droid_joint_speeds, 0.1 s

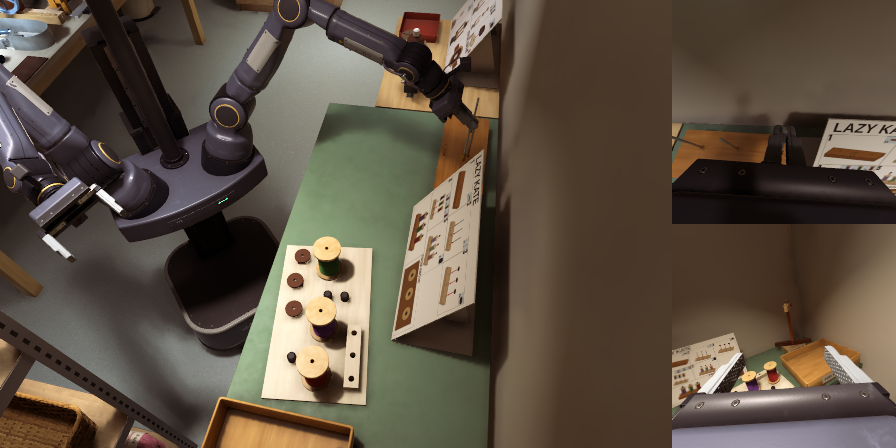R joints 2 -22 -6 135 115 25 42, 432 -219 400, 94 32 -7, 32 -94 -9, 110. L joints 50 23 20 71 138 -34 23, 532 656 280, 53 48 -70, 67 -74 0, 5. Torso joints 494. Camera 1125 -69 1089, -52 28 -81, 54 84 -6

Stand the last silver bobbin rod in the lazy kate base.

[0.00, 0.00, 0.01, 0.00, 0.01, 0.00, -0.01, 0.00, -0.05, 0.31, -0.36, 0.11, -0.34, 0.49, 0.45, 1.00, 0.000]
